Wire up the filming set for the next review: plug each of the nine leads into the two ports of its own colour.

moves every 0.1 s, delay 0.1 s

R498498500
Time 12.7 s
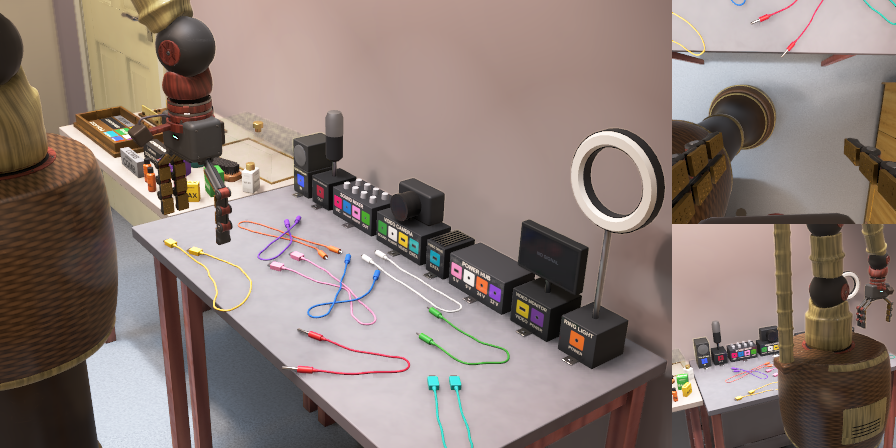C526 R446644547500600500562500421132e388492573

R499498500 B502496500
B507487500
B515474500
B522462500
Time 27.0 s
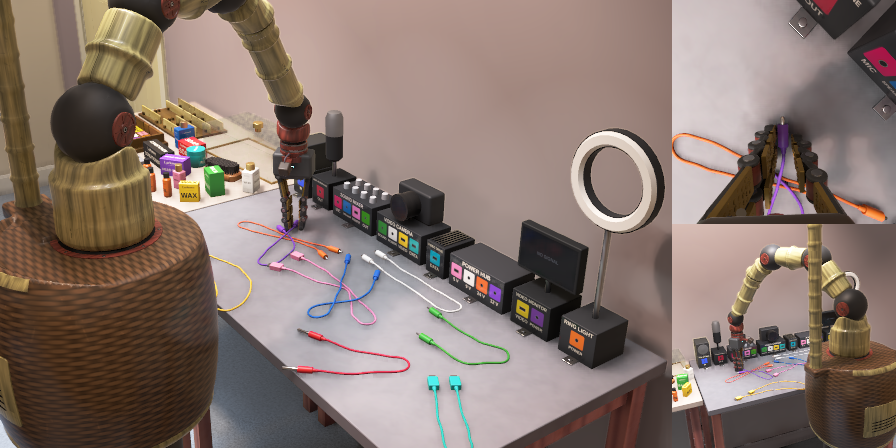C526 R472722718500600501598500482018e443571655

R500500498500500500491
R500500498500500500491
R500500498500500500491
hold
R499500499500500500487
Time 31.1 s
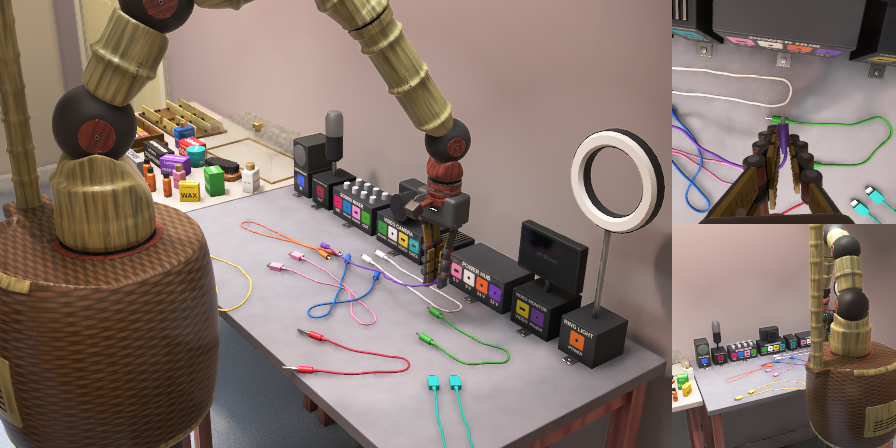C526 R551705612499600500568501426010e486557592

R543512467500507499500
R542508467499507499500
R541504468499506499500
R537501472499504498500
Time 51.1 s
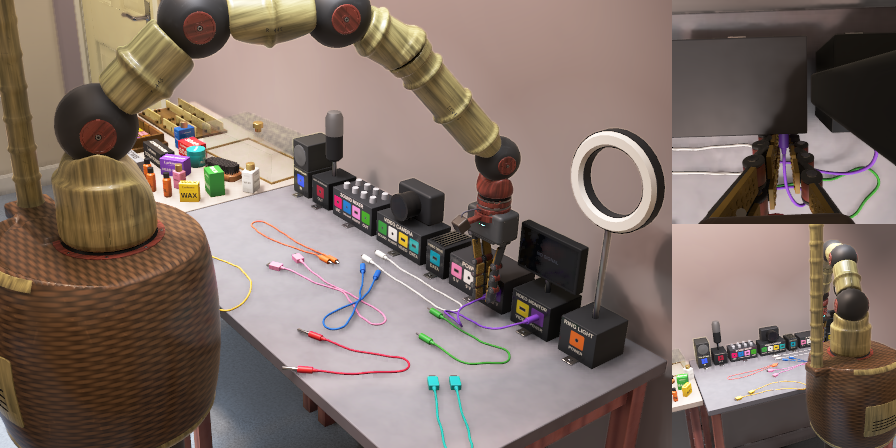C526 R572713620501600500558500419011e496573597

hold
hold
hold
hold
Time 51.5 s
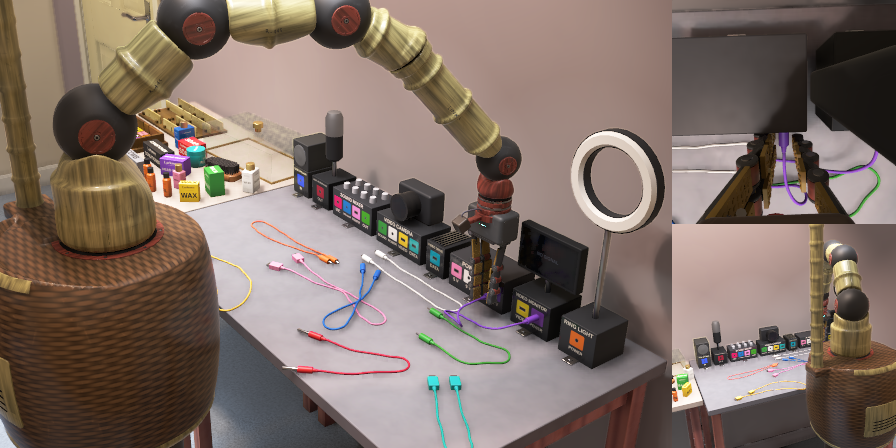C526 R572713620500600500558500419020e496573597

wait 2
R496493498
R492486496
R488476494
R484472494500499499530
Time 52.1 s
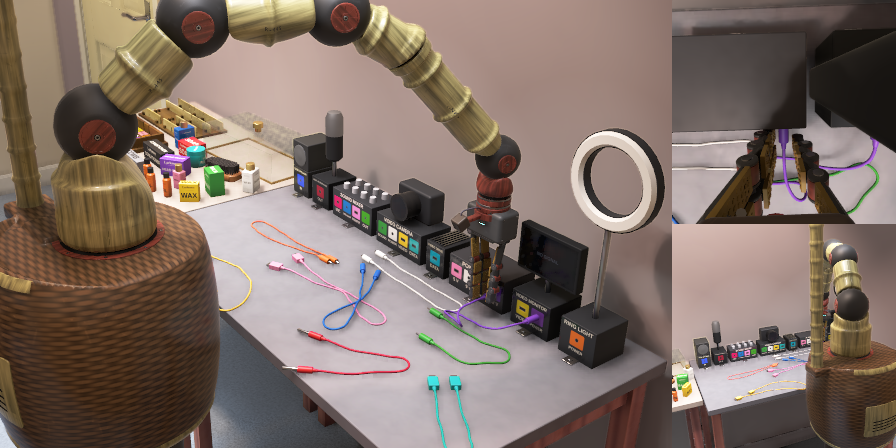C526 R571711619500600500558500419020e495571597

R480477500500496500500
R477485509500492500500
R471494521500487501500
R465497530500484500500
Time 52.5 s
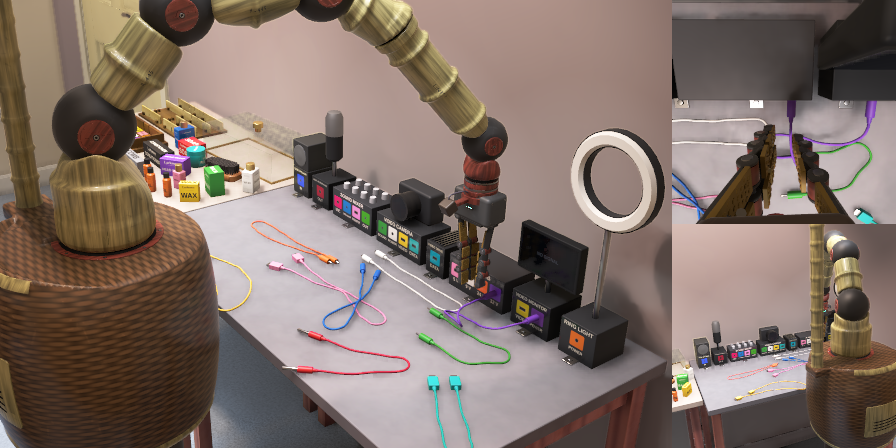C526 R563703620501600501564500423021e488560597

R460498535500481500500
R457497536500480500500
R456498536500479501500
R457498536500480501500
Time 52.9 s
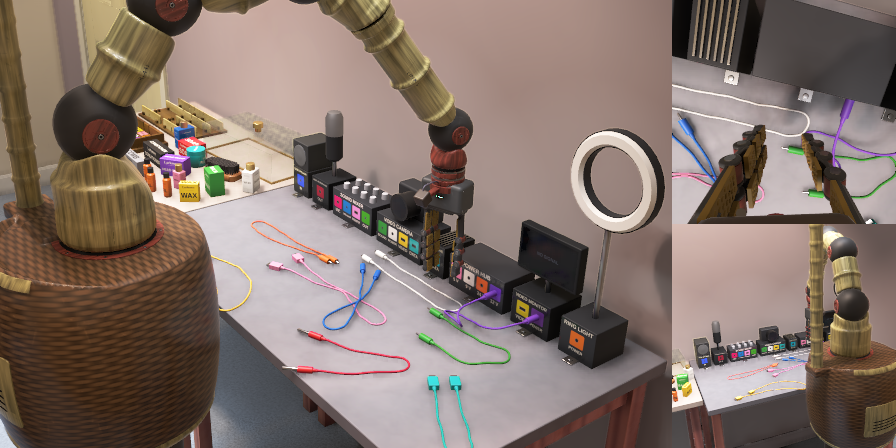C526 R547702634501600500582499442050e480554605

R458499536500480501500
R459498536500480500500
R458499536501479501500
R458498535501480501500
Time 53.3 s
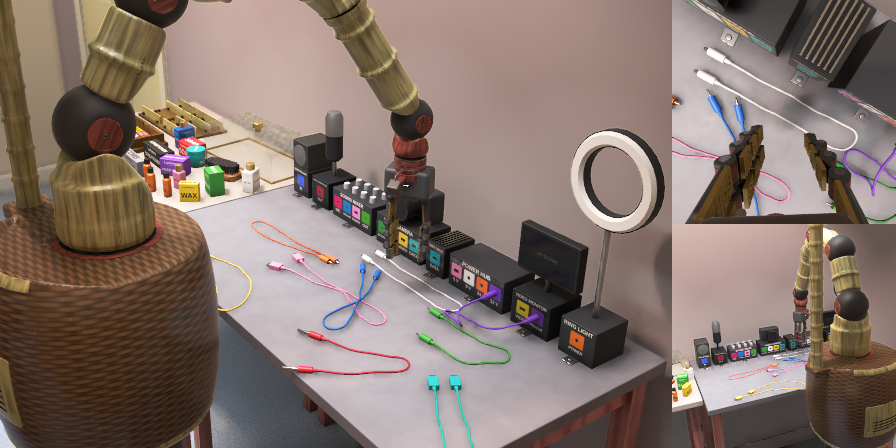C526 R530703648501600500595499468050e471551614

R461499532501482501500
R466498528500484500500
R476499520500488500500
R485498512501492501500
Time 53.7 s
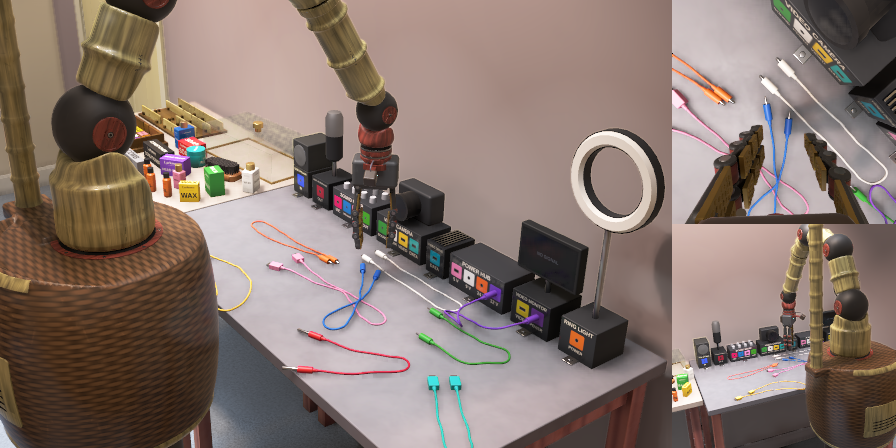C526 R515703661501600500600499492050e464549620

R493498505
R498498500
hold
R500499498500500500500
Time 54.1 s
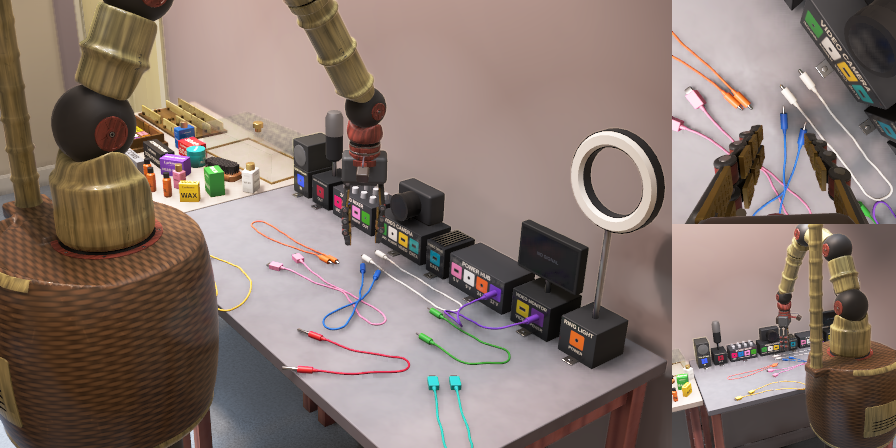C526 R512703663500600501600500496050e463549621

hold
hold
R499498498500501500473
R499499497
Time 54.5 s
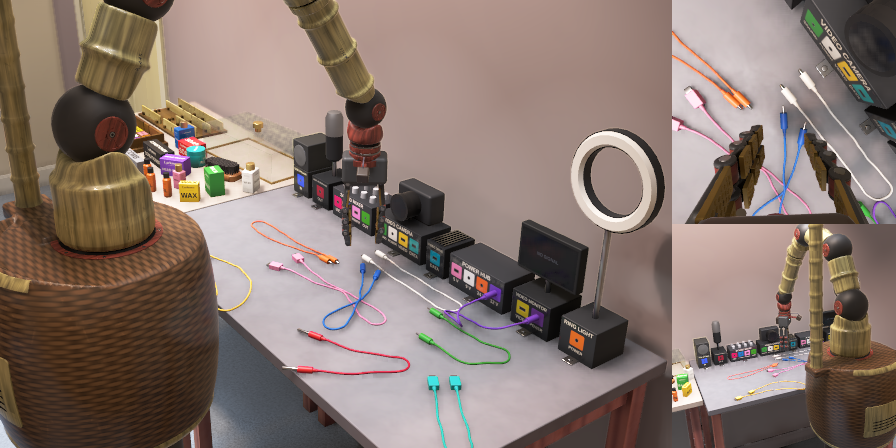C526 R512703663500600500600500497050e463549621

R499507497500501500500
R499517497500501500500
R499531497
R500539498
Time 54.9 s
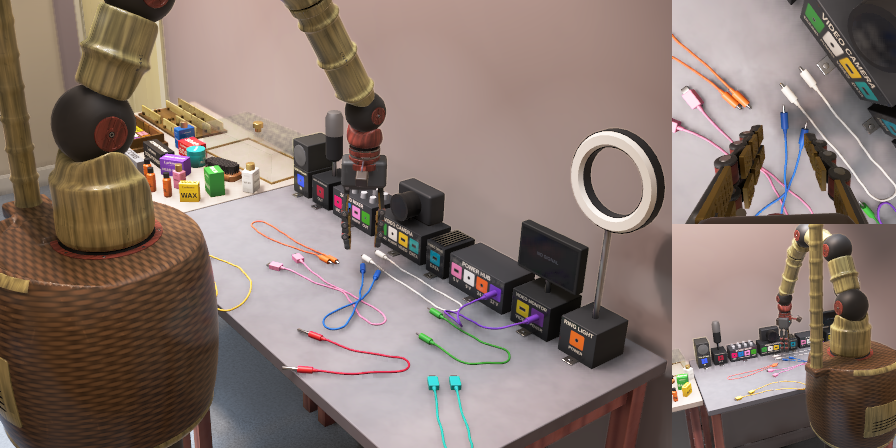C526 R512707662500600500600500495045e466554623

R500537499
R500526499
R500513499
R500505498
